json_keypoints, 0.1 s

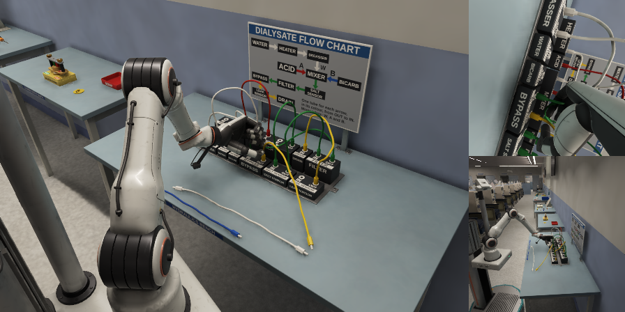R 651 348 82, 64 -66 -39, 71 70 -3, 8, tips 24 45 155, 25 87 156, 9 62 105, -14 58 94, -30 55 85. Base. Camera -34 -521 836, 44 69 -57, 82 -56 -5
{"arm": {"points": [574.6, 427.4, 128.8, 641.3, 337.9, 82.6, 661.4, 357.7, 81.8], "thumb": [24.2, 45.2, 154.5], "index": [24.9, 87.4, 156.2], "middle": [8.8, 62.1, 105.4], "ring": [-13.9, 57.6, 93.8], "little": [-30.1, 55.3, 84.8]}, "base": [0.0, 0.0, 0.000]}

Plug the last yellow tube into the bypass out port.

{"arm": {"points": [572.0, 429.9, 128.7, 638.6, 340.2, 82.8, 659.0, 360.3, 81.9], "thumb": [24.3, 44.4, 154.4], "index": [24.5, 88.0, 156.9], "middle": [8.6, 61.9, 105.3], "ring": [-13.9, 57.6, 93.3], "little": [-29.7, 55.2, 84.9]}}
